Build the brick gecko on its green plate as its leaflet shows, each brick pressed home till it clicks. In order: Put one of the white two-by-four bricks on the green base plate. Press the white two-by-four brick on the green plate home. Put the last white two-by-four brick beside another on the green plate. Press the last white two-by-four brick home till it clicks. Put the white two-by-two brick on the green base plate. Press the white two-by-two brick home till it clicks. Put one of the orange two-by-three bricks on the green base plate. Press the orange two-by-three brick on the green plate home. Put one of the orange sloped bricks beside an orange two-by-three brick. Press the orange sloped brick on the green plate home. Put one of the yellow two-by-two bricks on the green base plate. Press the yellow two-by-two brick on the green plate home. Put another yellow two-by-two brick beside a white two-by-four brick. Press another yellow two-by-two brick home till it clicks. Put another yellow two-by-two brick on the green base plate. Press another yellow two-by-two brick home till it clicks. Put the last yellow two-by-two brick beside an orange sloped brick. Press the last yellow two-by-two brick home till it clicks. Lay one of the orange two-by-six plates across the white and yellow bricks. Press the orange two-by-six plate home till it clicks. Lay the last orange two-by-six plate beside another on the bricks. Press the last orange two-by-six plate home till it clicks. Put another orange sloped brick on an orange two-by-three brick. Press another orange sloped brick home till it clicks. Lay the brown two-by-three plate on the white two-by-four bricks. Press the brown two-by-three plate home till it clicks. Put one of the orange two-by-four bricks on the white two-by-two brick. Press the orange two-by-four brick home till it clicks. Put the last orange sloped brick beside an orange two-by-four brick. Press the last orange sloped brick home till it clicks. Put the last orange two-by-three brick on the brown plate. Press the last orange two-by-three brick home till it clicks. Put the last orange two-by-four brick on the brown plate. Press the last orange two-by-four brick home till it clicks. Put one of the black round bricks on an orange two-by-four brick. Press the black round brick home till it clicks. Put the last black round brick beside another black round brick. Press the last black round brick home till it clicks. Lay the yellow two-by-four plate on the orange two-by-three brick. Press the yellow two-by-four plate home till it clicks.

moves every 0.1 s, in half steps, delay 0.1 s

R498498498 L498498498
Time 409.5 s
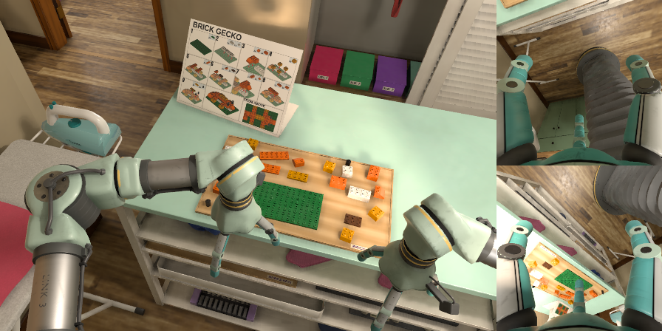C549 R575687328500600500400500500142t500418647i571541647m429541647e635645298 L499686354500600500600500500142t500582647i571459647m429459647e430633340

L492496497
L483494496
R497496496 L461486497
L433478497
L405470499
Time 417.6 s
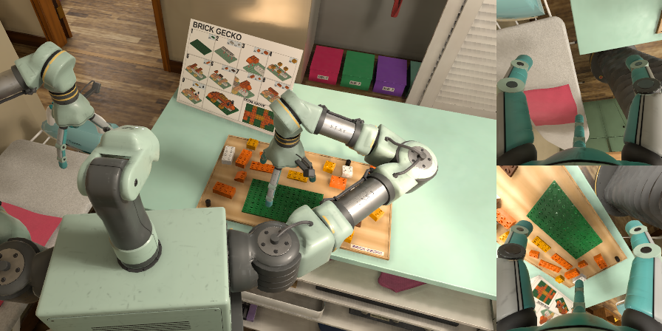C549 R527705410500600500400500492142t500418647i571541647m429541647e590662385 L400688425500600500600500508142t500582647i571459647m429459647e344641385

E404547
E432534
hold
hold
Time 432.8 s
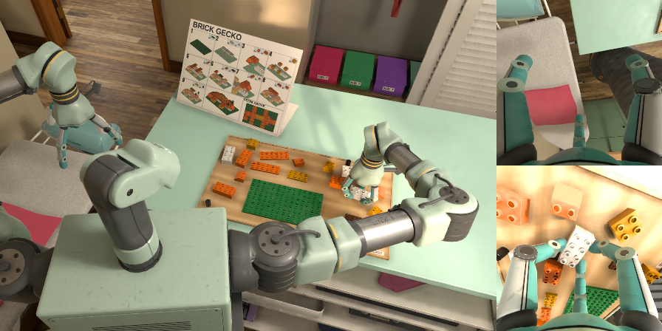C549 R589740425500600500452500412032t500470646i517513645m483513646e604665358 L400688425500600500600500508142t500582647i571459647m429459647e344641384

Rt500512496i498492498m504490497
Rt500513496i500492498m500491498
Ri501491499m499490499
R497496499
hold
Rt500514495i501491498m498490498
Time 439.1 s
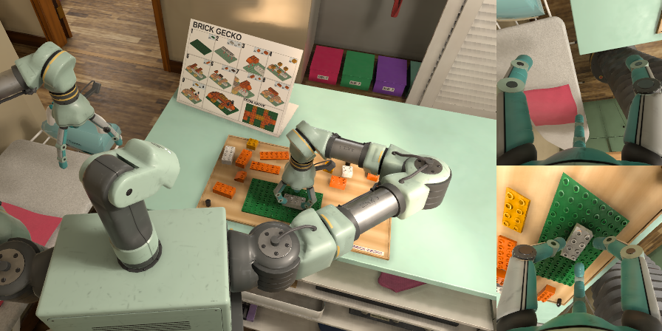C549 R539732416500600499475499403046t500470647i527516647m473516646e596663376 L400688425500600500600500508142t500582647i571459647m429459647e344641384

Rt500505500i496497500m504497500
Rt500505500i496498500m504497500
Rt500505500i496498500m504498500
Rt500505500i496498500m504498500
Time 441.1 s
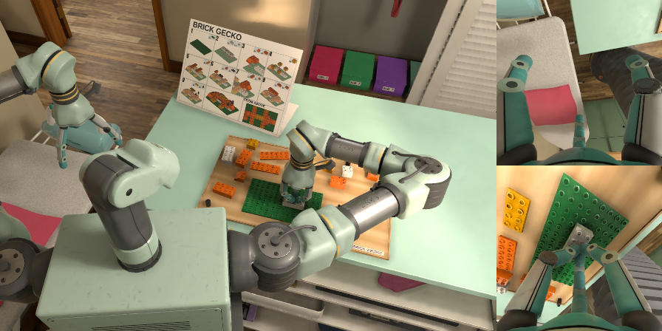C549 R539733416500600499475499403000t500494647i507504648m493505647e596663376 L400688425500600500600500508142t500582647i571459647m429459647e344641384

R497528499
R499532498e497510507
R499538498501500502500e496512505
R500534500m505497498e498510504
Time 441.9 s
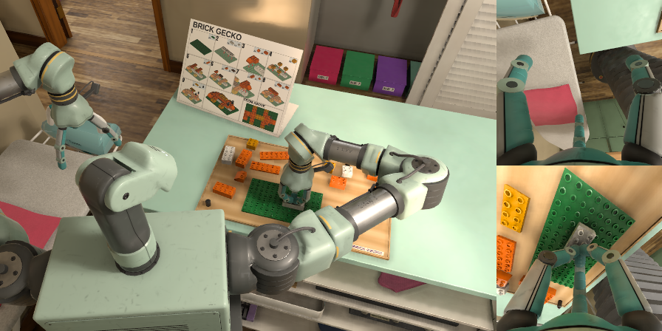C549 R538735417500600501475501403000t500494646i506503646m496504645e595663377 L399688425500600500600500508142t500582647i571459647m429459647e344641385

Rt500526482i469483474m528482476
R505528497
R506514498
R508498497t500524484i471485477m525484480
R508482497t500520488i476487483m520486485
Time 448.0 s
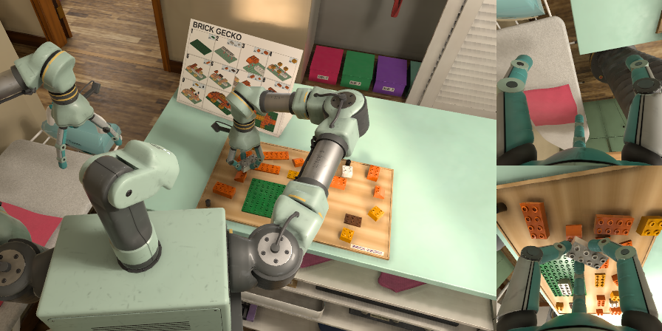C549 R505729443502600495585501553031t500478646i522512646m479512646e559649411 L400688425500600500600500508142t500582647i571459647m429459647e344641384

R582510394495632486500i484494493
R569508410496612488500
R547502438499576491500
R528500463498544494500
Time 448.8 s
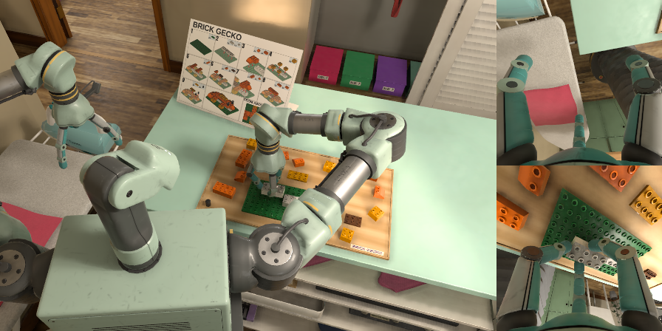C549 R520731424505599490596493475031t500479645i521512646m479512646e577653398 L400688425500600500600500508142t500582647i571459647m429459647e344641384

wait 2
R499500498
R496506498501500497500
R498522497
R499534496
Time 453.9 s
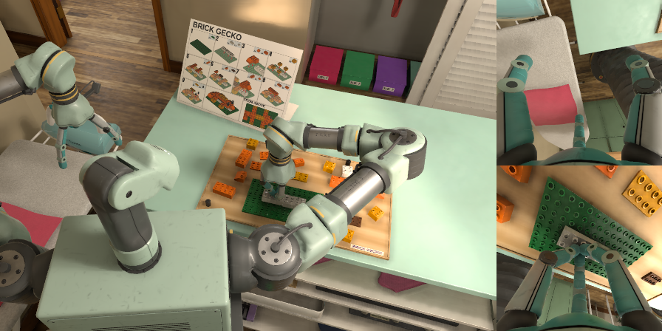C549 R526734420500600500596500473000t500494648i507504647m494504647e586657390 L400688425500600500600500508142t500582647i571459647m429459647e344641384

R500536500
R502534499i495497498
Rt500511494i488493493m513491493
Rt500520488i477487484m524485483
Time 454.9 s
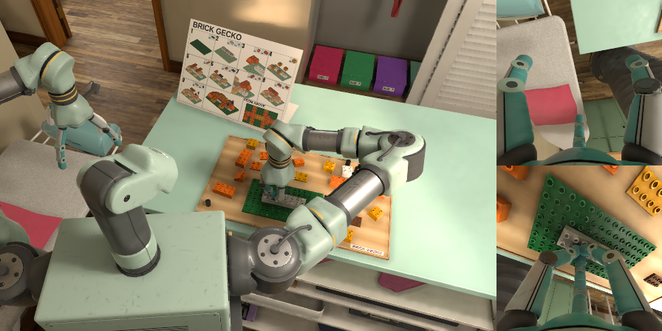C549 R525735420500600500596500473000t500495646i506503645m497504644e586657390 L399688425500600500600500508142t500582647i571459647m429459647e344641385

R502478503t500515492i482490489m517488490
R508468504500500500500t500516491i481490488m519487488
R525468507500498500500t500517490i480489486m520487486
R553476520t500516490i481490487m519487486
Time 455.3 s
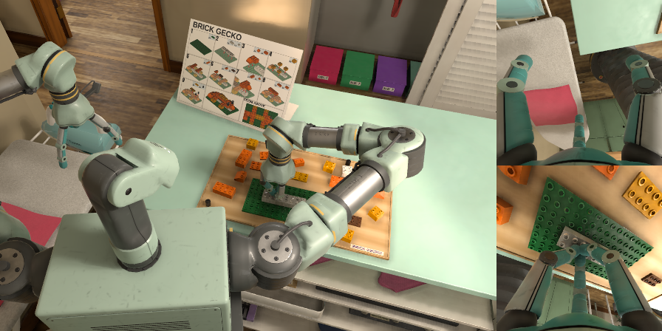C549 R526732422500600500596500474000t500494647i507503647m496504647e587655389 L400688426500600500600500508142t500582647i571459647m429459647e344641385

R593488540500494500500t500504495i492496493m507494493
R629494559500494500500t500484500i510507499m488505499
R654498571500492500500t500480500i520513500m478511500
R665498576500490500500t500478501m478513502
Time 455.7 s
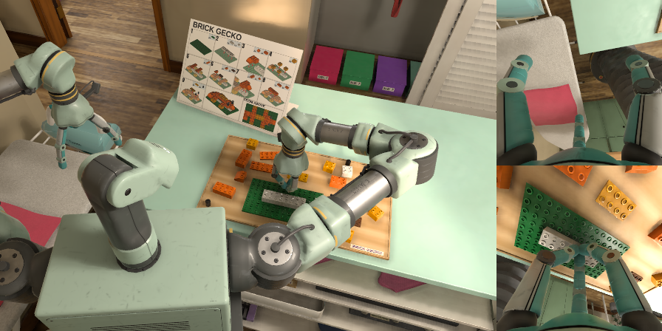C549 R540730428500600500597500476005t500487646i509504645m492504645e592655382 L400688425500600500600500508142t500582647i571459647m429459647e343641384

R669498578500490500500t500486500
R667498576502490499500
R663502574502490499500
R648506565502492499500
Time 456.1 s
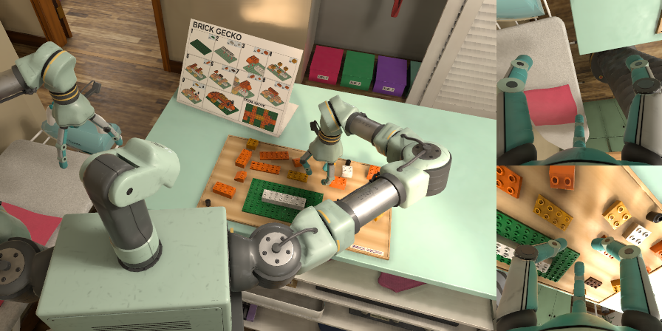C549 R566731441499600499598501481046t500469647i526515646m473516647e594655378 L400688425500600500600500508142t500582647i571459647m429459647e343641384

R615504549
R576502532502496499500
R539498517
hold
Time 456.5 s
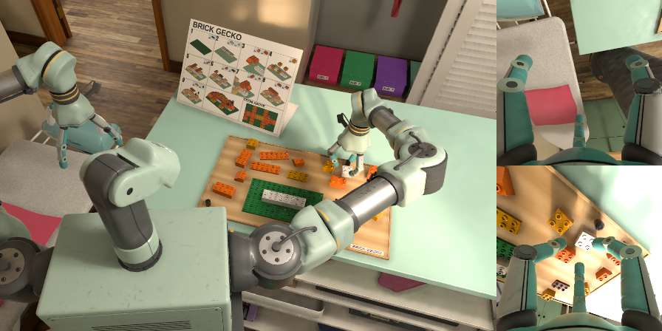C549 R584732449499600499599501484047t500469647i527516646m473516647e593656381 L400688425500600500600500508142t500582647i571459647m429459647e343641384

hold
hold
hold
hold
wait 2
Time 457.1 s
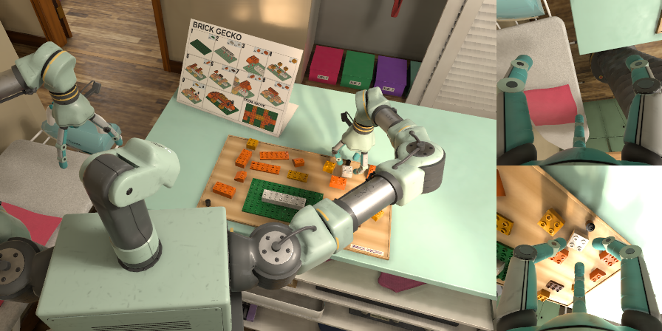C549 R585732449499600500599500484047t500469647i527516646m473516647e593656381 L400688425500600500600500508142t500582647i571459647m429459647e343641384

R496496498
hold
R496496498
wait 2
R498506497501498497500t500501500i499499500m502498499
R498516494t500505499i495497499m507496498
R498534494t500502500i499499500m501499500
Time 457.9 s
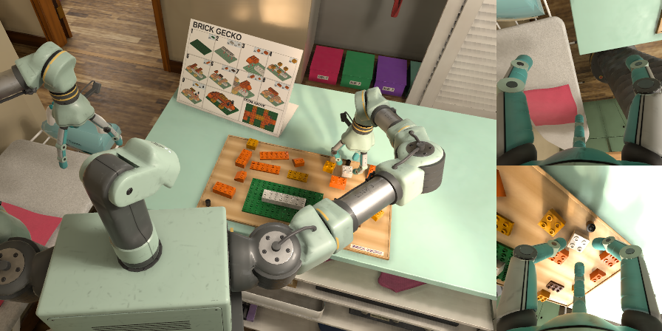C549 R585732450500600500599500485045t500469647i527515646m473515647e593656381 L400688425500600500600500508142t500582647i571459647m429459647e343641384

R501544494t500504499i496498499m505497499
R499538496t500502501i498499501m501499501
R499524498t500504500i497498500m504498500
R499510498t500504501i497498501m503498501
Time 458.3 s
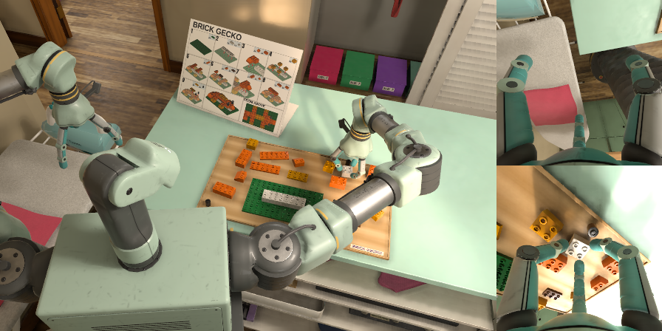C549 R585739449501600500599499485037t500474647i523513647m477513647e592659382 L400688425500600500600500508142t500582647i571459647m429459647e343641384

Rt500505500i501501500m500501500
R498500497t500503499i495498498m505498498
Rt500508496i488494494m512494494
Rt500511494i481489491m519489491
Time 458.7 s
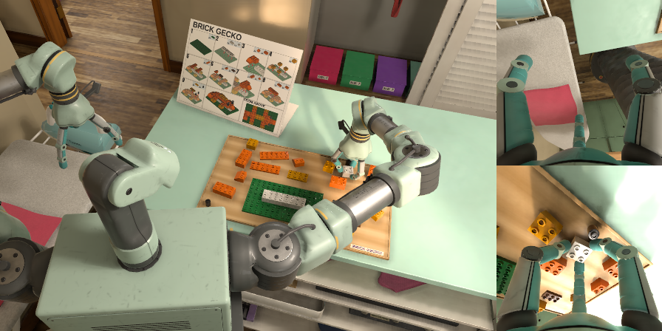C549 R585740449501600500599499485033t500477646i522513646m479512646e592660382 L400688425500600500600500508142t500582647i571459647m429459647e343641384

Rt500507497i487493495m513493495
R498492497
R495474493500510500500i487495495
R489454488500524500500
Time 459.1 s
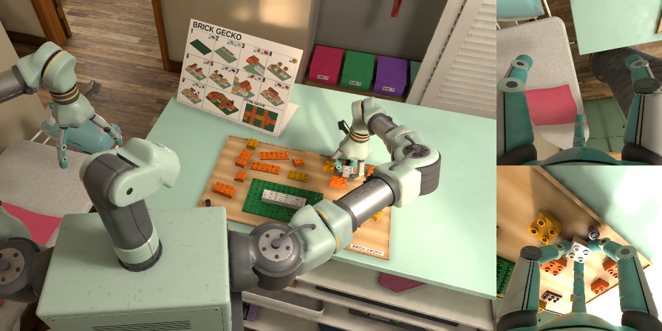C549 R585740449501600500599499485031t500478646i522511646m479511646e592660382 L400688425500600500600500508142t500582647i571459647m429459647e343641384

R478438476498558501500m513495494e507470485
R466432465499590503500
R456448455497620502500
R452468448495636503500t500508497i486495494m514495494
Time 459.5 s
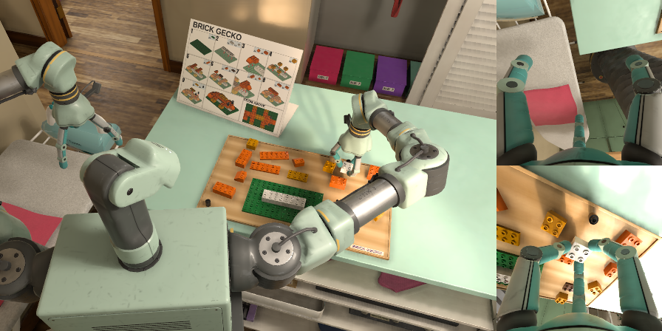C549 R581730445499600500585500448031t500478646i522512646m479511646e595656377 L400688425500600500600500508142t500582647i571459647m429459647e344641384

R450486445495644503500t500509496i484494493m516494493
R450494445494648502500t500510495i483493492m517493492
R447496444491650501500t500511496i482492492m518492492
R447496444491650501500t500510496m518492491
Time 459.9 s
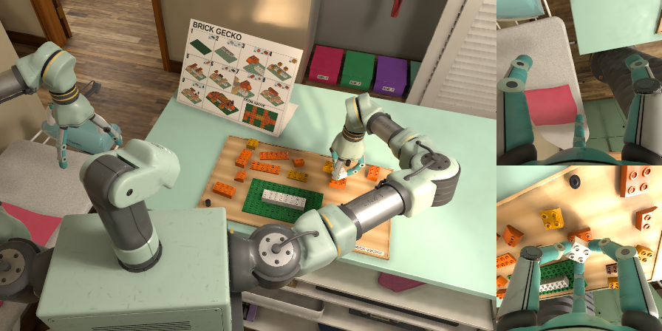C549 R574729438497600498534499406031t500478645i521512646m479512646e597657373 L400688425500600500600500508142t500582647i571459647m429459647e344641384

R447496444491650501500
R447496444490650500500
R447496444488650501500e507508483
R447498444487650499500e507506485
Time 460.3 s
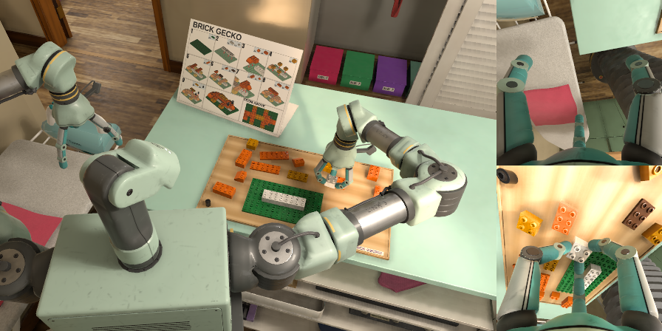C549 R566729429495600497456495410030t500478645i521512646m479511646e599659369 L400688425500600500600500508142t500582647i571459647m429459647e344641384

R448498446487648499500e505504487
R448500446486648497500i481493492
R451506447484642499500
R453510450484632499500
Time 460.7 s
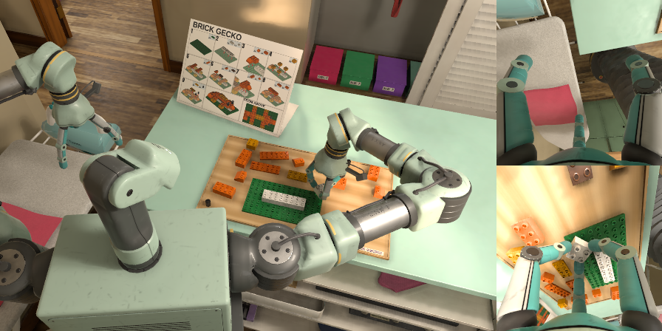C549 R557729420492600495403491478030t500478645i521512646m479511646e601660365 L400688425500600500600500508142t500582647i571459647m429459647e344641384

R465510461487600499500m519493492
R476504473492568498500
hold
hold
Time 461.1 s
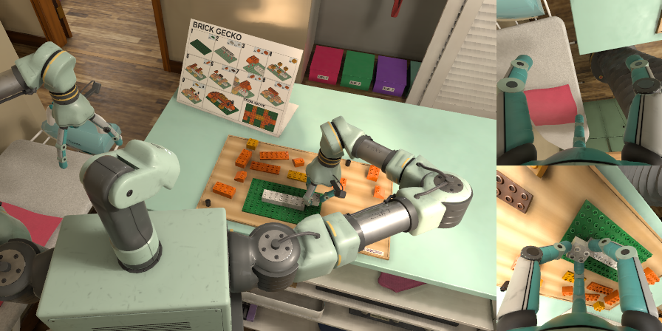C549 R553731415490599494403491521030t500479645i521512646m479512646e602662364 L400688425500600500600500508142t500582647i571459647m429459647e344641384

Rt500505498i486496494m514496494
R498498497500502500500
hold
Rm515496494
hold
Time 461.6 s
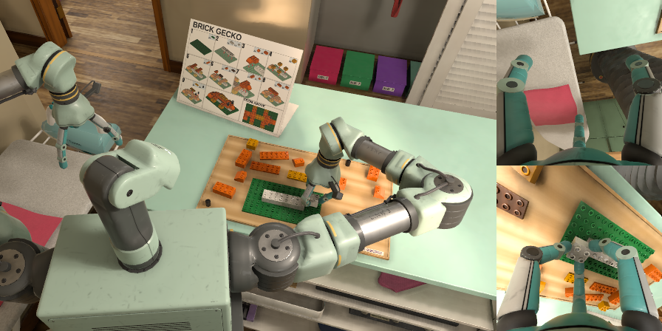C549 R552731415490599494404492526031t500478645i522513646m479512646e602662364 L400688425500600500600500508142t500582647i571459647m429459647e344641384

hold
R500500500501502502500
R503506501503502505500
R502520499
R499532498
R496534498
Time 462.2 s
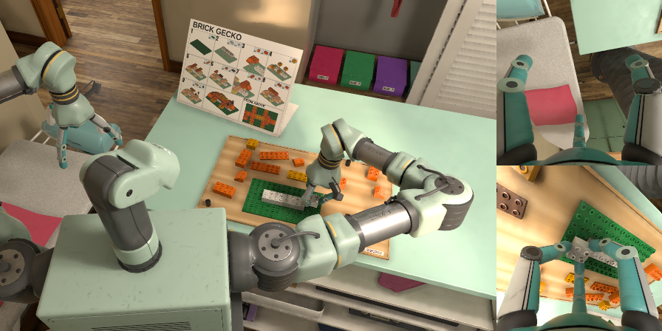C549 R553732415488599495404490526031t500478645i522513646m479512646e602662363 L400688425500600500600500508142t500582647i571459647m429459647e344641384

R496526498
R497516499
R498508497t500504499i484496494
R494502495
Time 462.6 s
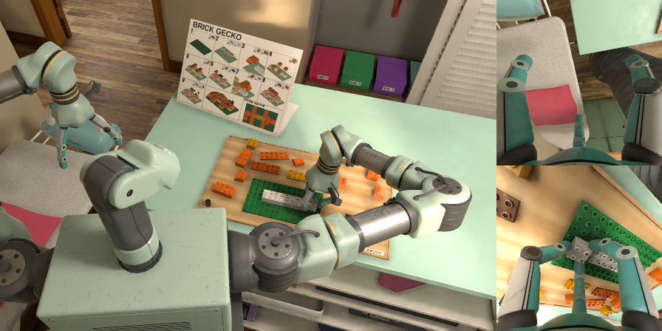C549 R552737415488599495404489526031t500478645i522513646m479512646e602664363 L400688425500600500600500508142t500582647i571459647m429459647e344641384

R492500491502500499500i483495493m516495493
R489502491504500495500t500506498i482494493m518494492
R490502492506500488500t500508497i480494492m520493491
R493500493509500484500t500509496i479493491
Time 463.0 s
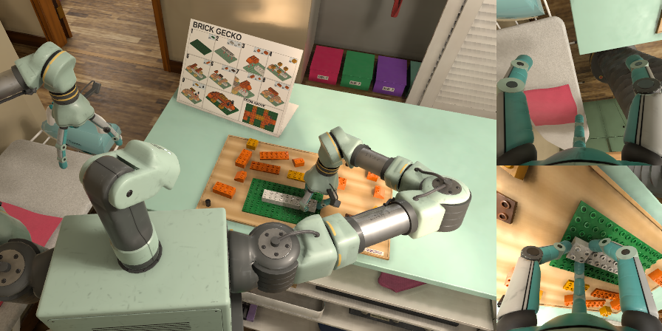C549 R552738415488599496404490526031t500478646i521513646m479512646e602664363 L400688425500600500600500508142t500582647i571459647m429459647e344641384

R494500495509500482500t500507497i485495493m516495493
R495500496508500487500t500502499i495498498m506498498
Rt500499500i501500500m499500500
R499500498502500496500t500497500i502501500m498501500
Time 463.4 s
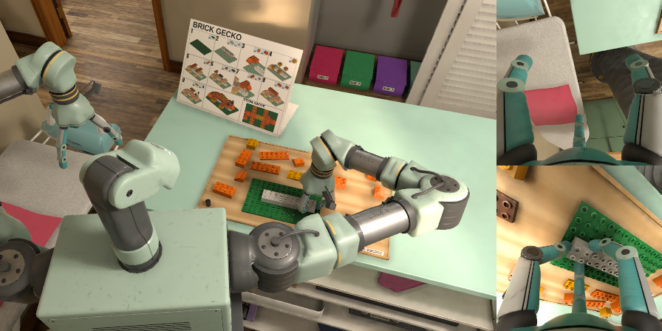C549 R551738414497600501404497526032t500478646i522513646m479512646e601664365 L400688425500600500600500508142t500582647i571459647m429459647e344641384

Rt500496500i503502500m497502500
hold
hold
Rt500498500
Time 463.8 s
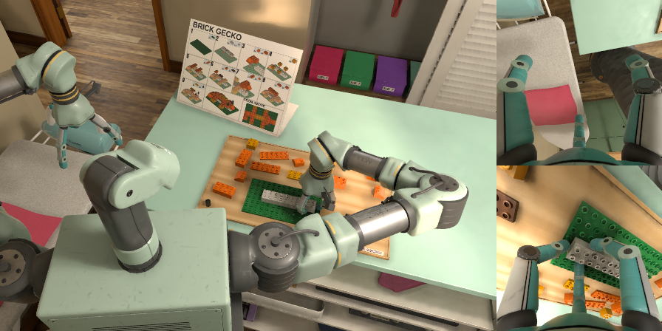C549 R551738414498600501403498526038t500474646i525514646m476513646e601664365 L400688425500600500600500508142t500582647i571459647m429459647e344641384

R498494497t500498501i500500501
R498488497t500497501
R498480497m499501501
R496468501499500498500
R492462503497500495500t500504500i496498500m503499500
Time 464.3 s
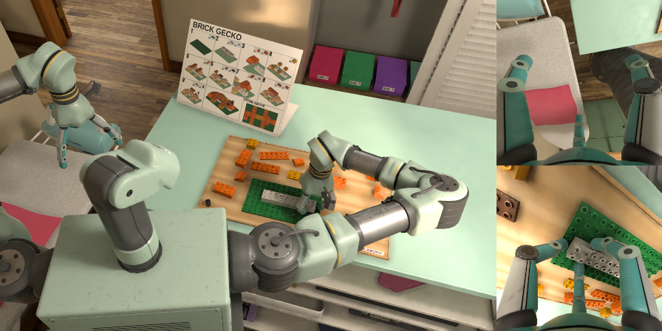C549 R551737414498600501403498526041t500471646i525514647m475514646e601664365 L400688425500600500600500508142t500582647i571459647m429459647e344641384

R492466503t500505500m505497500
Rt500505500i495498500
Rt500505500i496497500m504497500
R498494497t500505500i496497500m505497500
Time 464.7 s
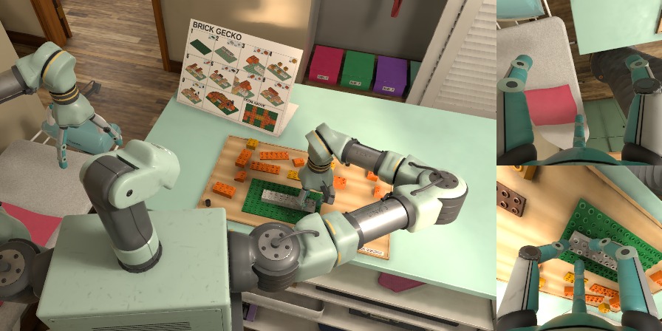C549 R550732415500600500403500526033t500476647i521512647m479512647e600662367 L400688425500600500600500508142t500582647i571459647m429459647e344641384

Rt500505500i496497500m505497500
Rt500505500i495498500m505497500
R499496498t500505500i495498500m505497500
Rt500505500i495498500m505497500
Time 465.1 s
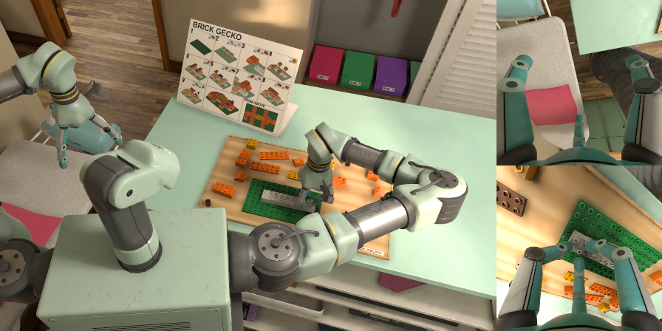C549 R550732415500600500403500526021t500482647i516509647m484509647e600662367 L400688425500600500600500508142t500582647i571459647m429459647e344641384

Rt500505500i495497500m505497500
Rt500505500i495497500m505497500
Rt500505500i495497500m505497500
Rt500505500i495497500m505497500
